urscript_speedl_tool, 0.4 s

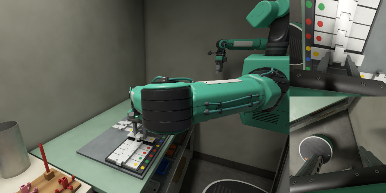R 591 198 1212, 0 100 0, 61 0 79, 110. L -36 400 644, 0 100 0, -89 0 46, 41. Base. Camera 465, -1 30 95, 100 4 0

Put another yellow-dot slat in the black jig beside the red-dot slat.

speedl(in_tool([0.000, 0.000, 0.000, 0.00, 0.00, 0.00]), a=5) # right
rq_move(0) # right
speedl(in_tool([-0.001, -0.001, 0.008, 0.00, 0.00, 0.00]), a=5) # left
rq_move(183) # left
set_base([0.000, 0.000, 0.000])
